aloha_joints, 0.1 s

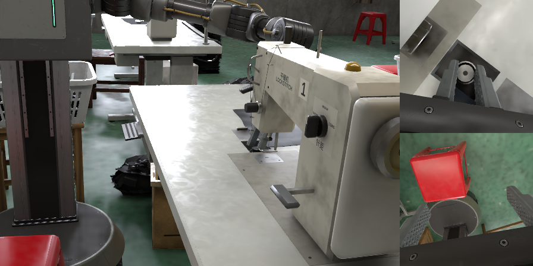R joints 125 28 -121 94 -75 29 152, 554 -260 189, 0 0 -100, 0 -100 0, 110. L joints 57 72 -52 71 -78 14 22, 507 559 6, 27 -41 -87, -90 -43 -8, 24. Torso joints 592. Camera 1556 140 446, -91 24 -35, 23 97 5
[0.993, 1.251, -0.905, 1.246, -1.360, 0.247, 0.378, 0.22, 2.179, 0.484, -2.112, 1.641, -1.304, 0.513, 2.651, 1.00, 0.592]

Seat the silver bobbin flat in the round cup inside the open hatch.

[1.015, 1.261, -0.966, 1.258, -1.319, 0.265, 0.400, 0.18, 2.179, 0.484, -2.112, 1.641, -1.304, 0.514, 2.650, 1.00, 0.592]
